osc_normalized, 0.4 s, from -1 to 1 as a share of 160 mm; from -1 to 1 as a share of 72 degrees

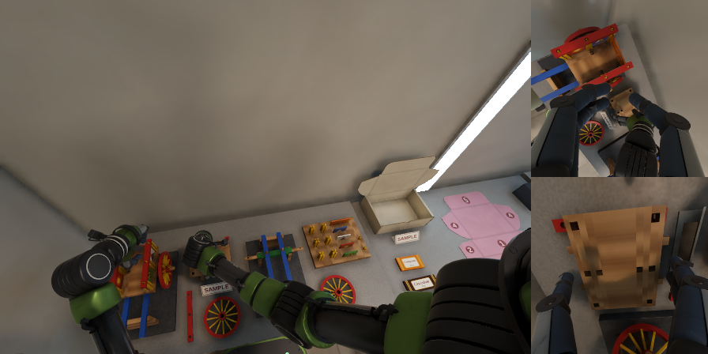R 484 140 868, 0 0 -100, -100 -1 0, 126, tips 0 -75 146, 12 74 146, -12 74 147. L 443 299 1121, 32 14 -94, 84 -50 22, 26, tips 0 22 145, 12 -20 146, -12 -21 146. Base. Head -10 51. Camera 107 -12 1793, 61 -11 -78, -17 -98 0

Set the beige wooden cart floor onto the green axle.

[0.000, 0.002, -0.059, 0.000, 0.000, 0.000, -1.00, 0.000, 0.000, 0.000, 0.000, 0.000, 0.000, 0.000, 0.000, 0.000, 0.000, 0.000, 0.000, 0.000, 0.000, 0.000, 0.60, 0.000, 0.000, 0.000, 0.000, 0.000, 0.000, 0.000, 0.000, 0.000, 0.000, 0.000, 0.000, 0.000, 0.000]
